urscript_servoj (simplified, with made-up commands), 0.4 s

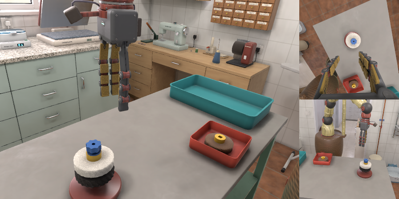R joints -52 23 19 70 0 68 150, 444 532 290, 0 1 -100, 99 -14 0, 70. Torso joints 266. Camera 43 750 501, 71 -55 -43, -59 -81 6
servoj([-0.9074, 0.3969, 0.3259, 1.2226, 0.0027, 1.1860, 2.6160])
rq_move(120)
set_torso([0.266])

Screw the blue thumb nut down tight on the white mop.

servoj([-0.9075, 0.3423, 0.3306, 1.2678, 0.0029, 1.2013, 2.6154])
